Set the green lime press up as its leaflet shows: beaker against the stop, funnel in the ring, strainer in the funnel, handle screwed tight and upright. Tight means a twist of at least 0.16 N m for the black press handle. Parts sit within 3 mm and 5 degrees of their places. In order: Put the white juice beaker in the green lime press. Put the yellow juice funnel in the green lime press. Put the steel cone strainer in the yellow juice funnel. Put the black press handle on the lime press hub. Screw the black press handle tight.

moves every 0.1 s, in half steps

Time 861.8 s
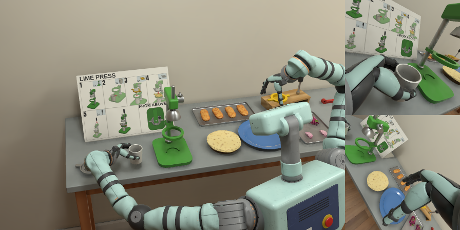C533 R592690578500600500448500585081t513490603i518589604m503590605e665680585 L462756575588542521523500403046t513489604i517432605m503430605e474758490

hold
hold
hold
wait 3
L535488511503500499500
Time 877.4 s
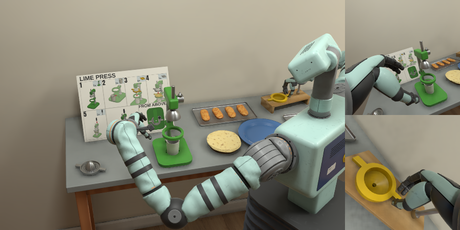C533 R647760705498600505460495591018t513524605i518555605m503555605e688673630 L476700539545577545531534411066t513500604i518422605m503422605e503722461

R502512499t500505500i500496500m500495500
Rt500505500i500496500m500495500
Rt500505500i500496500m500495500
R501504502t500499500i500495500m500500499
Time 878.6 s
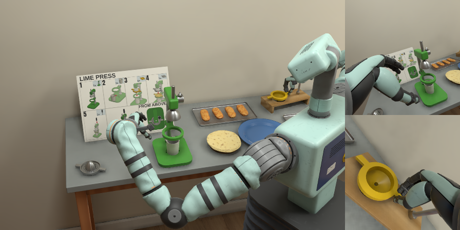C533 R648756705498600505460495591008t513530604i517550605m504550605e689672629 L476699539545577545531534411066t513500604i518422605m503422605e502722461

R501450495t504534480m500488494
R500454496t504533482i500479490
R499470498
Rt504531483i500480490m501489495
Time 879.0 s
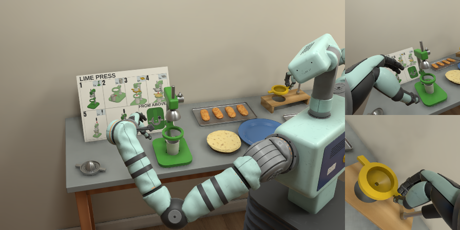C533 R648748705498600505460494591008t513530604i517550605m503550605e691669627 L476699539545577545531534411066t513500604i518422605m503422605e503722461

Rt503531484i500480491
Rt503530484i500481491
hold
Rt503529485
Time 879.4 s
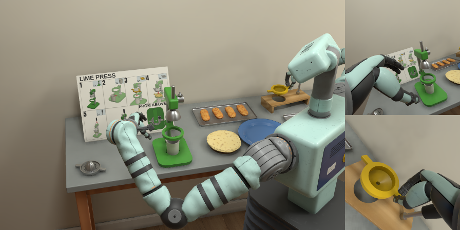C533 R648748705498600505460495591008t514530604i513550604m504549605e691669627 L476699539545577545530534411066t513500604i518422605m503422605e503722461

hold
R502496496t502530484i503480491
hold
hold
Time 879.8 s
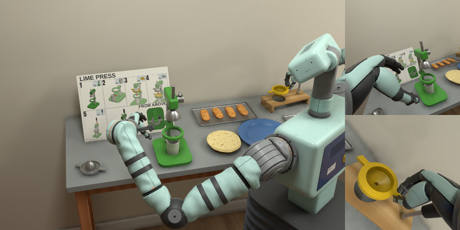C533 R648748705498600505460495591008t514530604i519550605m504550605e692669627 L476699539545577545531534411066t513500604i518422605m503422605e502722461

R476486475i499481491
R448476449498500501500
R432472433t503529486i499482492
R422476425498498501500t503529485i502480491
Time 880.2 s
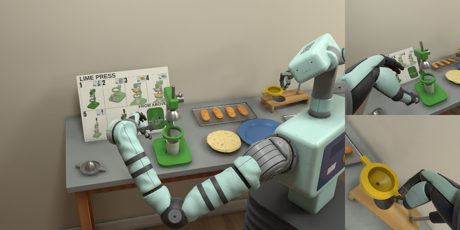C533 R636744694498600504460495591008t513530604i514550605m504550605e693667625 L476699539545577545530534411066t513500604i518422605m503422605e503722461

R418480422
R418482422499498503500
R420484421i498482492e479494512
R420484421e469492518
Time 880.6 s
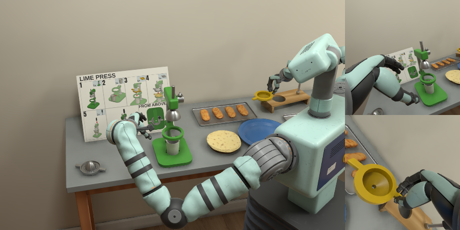C533 R618741677496600505459494591008t511530604i519550605m505551606e691666626 L476699539545577545530534411066t513500604i518422605m503422605e503722461

R418484422497498502500i497484492e464494521
R418486422t504528486e452498525
R418486422498498504500t505528486i499483492e448498526
R418484422t505529485i501481491
